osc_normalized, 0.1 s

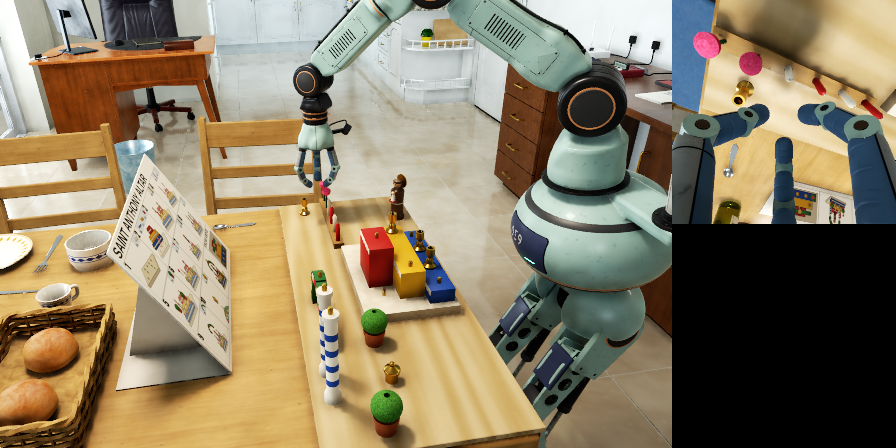R 471 -312 128, 0 1 -100, 13 99 1, 31, tips 0 -24 146, 20 11 146, -21 12 146. Base. Camera 636 922 663, -15 -87 -47, -98 18 -2

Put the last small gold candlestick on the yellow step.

[0.052, -0.095, -0.056, -0.001, 0.000, -0.092, 0.56, 0.000, 0.000, 0.000, 0.000, 0.000, 0.000, 0.000, 0.000, 0.000, 0.000, 0.000, 0.000]
